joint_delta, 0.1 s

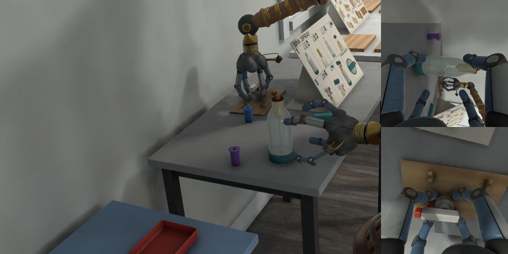R joints 25 14 -5 55 1 -69 -42, 568 -432 28, 0 0 -100, 93 37 0, 59, tips 0 -39 179, 40 0 179, 0 39 179, -40 0 179. L joints -1 -9 15 57 106 -62 92, 513 142 112, 71 -68 -17, 58 42 70, 128, tips 0 74 179, 74 0 179, 0 -74 179, -74 0 179. Torso joints 741. Base. Camera 832 1551 809, 1 -91 -41, -99 5 -13

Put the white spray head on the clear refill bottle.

R500500500500500500500491t500505500i495500500m500494500r505500500 L500500500500500500500501t500499500i501500500m500500500r499500500 B500500500
